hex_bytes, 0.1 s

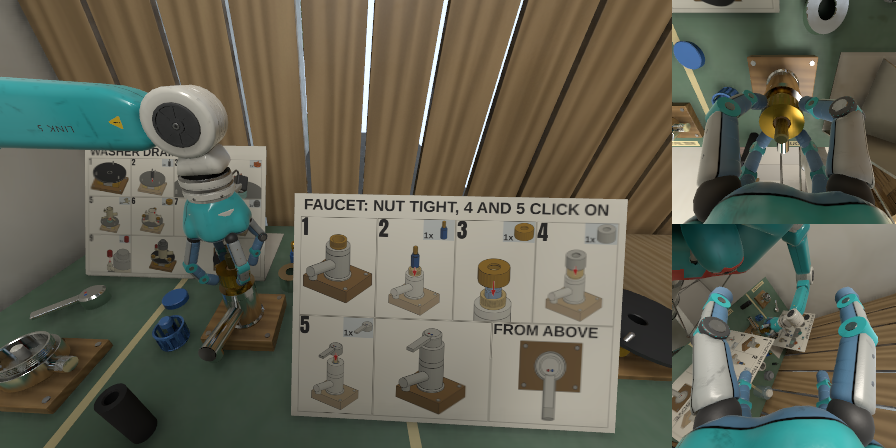R 179 -164 108, -90 43 7, -1 -18 98, 126, tips 0 -73 123, 72 0 123, 0 72 123, -72 0 123. L -160 254 281, 0 100 0, 74 0 67, 46, tips 0 30 122, 33 0 123, 0 -29 122, -28 0 123. Base. Camera 396, 0 52 85, 100 0 0

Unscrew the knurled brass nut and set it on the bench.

8008008008008008000008008008008008008008008008008008008008078067F8811803886A2E800800800800800800800800800800800800800800800
